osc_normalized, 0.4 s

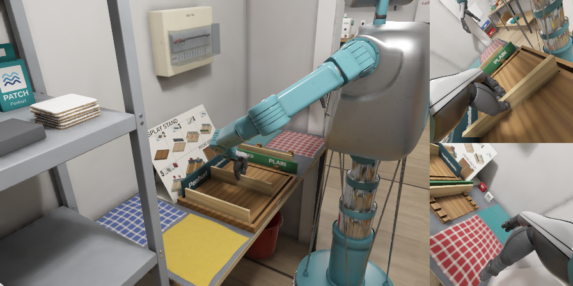R 342 -276 213, 0 0 -100, 97 24 0, 96, tips 15 -12 123, 21 106 124, 4 106 125. L 384 312 78, 2 -2 -100, -6 100 -2, 4, tips 15 -36 124, 21 -55 125, 5 -56 125. Base. Camera -235 1237 742, 57 -71 -42, -79 -61 -4

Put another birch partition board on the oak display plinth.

[0.000, 0.000, 0.000, 0.000, 0.000, 0.000, -1.00, 0.000, 0.000, 0.000, 0.000, 0.000, 0.000, 0.000, 0.000, 0.000, -0.002, 0.001, -0.035, 0.000, 0.000, 0.000, 1.00, 0.000, 0.000, 0.000, 0.000, 0.000, 0.000, 0.000, 0.000, 0.000, 0.000, 0.000, 0.000]
